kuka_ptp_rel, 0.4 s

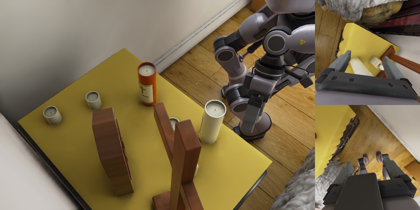R joints 98 1 -84 73 -84 98 -108, 450 27 221, 0 0 -100, 0 -100 0, 94. L joints 26 115 -39 130 70 -73 -1, 305 529 164, 18 46 -87, 55 69 48, 94. Torso joints 269. Camera 575 897 823, -3 -55 -84, -100 8 -2

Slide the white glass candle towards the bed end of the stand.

R: PTP_REL {A1 0.01, A2 0.03, A3 0.01, A4 0.08, A5 0.00, A6 0.00, A7 0.04}
L: PTP_REL {A1 -2.85, A2 2.92, A3 -8.83, A4 5.07, A5 -19.02, A6 7.02, A7 -1.03}
